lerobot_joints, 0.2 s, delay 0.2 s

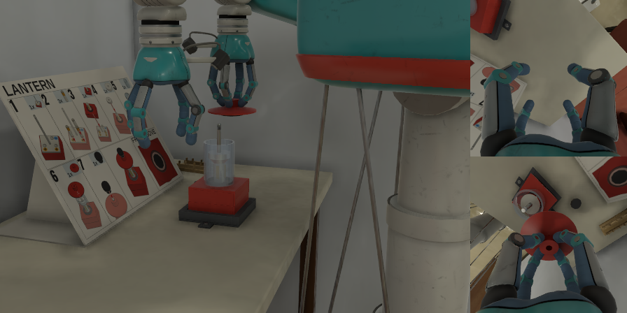R joints 58 23 -55 95 62 -103 144, 424 -67 215, 0 0 -100, 31 -95 0, 23, tips 0 -18 123, 19 0 123, 0 18 123, -17 0 123. L joints 78 59 -94 128 -104 69 -81, 330 208 203, 0 0 -100, -98 -20 0, 76, tips 0 45 123, 45 0 123, 0 -45 123, -45 0 123. Torso joints 590. Base. Camera -231 739 357, 61 -76 -24, -78 -63 0
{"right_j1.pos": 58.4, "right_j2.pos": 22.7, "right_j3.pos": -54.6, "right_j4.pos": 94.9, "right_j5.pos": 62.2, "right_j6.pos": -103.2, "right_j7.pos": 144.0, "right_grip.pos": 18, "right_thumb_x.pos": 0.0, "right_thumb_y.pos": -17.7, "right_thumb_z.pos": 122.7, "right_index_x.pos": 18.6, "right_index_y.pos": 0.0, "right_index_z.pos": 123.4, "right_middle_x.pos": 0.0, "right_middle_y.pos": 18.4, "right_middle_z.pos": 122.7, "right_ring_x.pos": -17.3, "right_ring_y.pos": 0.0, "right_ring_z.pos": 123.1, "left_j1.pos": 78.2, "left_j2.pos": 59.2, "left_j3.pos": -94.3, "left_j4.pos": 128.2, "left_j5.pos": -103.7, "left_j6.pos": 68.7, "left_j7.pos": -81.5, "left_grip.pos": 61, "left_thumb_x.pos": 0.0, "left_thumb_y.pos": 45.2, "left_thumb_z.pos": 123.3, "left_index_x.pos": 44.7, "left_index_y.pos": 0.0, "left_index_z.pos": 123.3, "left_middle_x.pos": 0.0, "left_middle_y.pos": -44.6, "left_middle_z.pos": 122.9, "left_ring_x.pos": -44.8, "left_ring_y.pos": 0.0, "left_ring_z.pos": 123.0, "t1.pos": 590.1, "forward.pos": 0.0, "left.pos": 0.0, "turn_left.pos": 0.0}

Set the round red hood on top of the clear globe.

{"right_j1.pos": 58.7, "right_j2.pos": 21.7, "right_j3.pos": -54.9, "right_j4.pos": 94.4, "right_j5.pos": 61.9, "right_j6.pos": -103.2, "right_j7.pos": 144.5, "right_grip.pos": 6, "right_thumb_x.pos": 0.0, "right_thumb_y.pos": -7.2, "right_thumb_z.pos": 117.7, "right_index_x.pos": 1.1, "right_index_y.pos": -1.0, "right_index_z.pos": 114.9, "right_middle_x.pos": 2.0, "right_middle_y.pos": 3.9, "right_middle_z.pos": 115.2, "right_ring_x.pos": -1.8, "right_ring_y.pos": -1.0, "right_ring_z.pos": 115.6, "left_j1.pos": 78.3, "left_j2.pos": 59.2, "left_j3.pos": -94.3, "left_j4.pos": 128.2, "left_j5.pos": -103.7, "left_j6.pos": 68.7, "left_j7.pos": -81.5, "left_grip.pos": 61, "left_thumb_x.pos": 0.0, "left_thumb_y.pos": 45.4, "left_thumb_z.pos": 123.3, "left_index_x.pos": 45.0, "left_index_y.pos": 0.0, "left_index_z.pos": 123.3, "left_middle_x.pos": 0.0, "left_middle_y.pos": -44.7, "left_middle_z.pos": 122.9, "left_ring_x.pos": -45.2, "left_ring_y.pos": 0.0, "left_ring_z.pos": 123.0, "t1.pos": 590.1, "forward.pos": 0.0, "left.pos": 0.0, "turn_left.pos": 0.0}
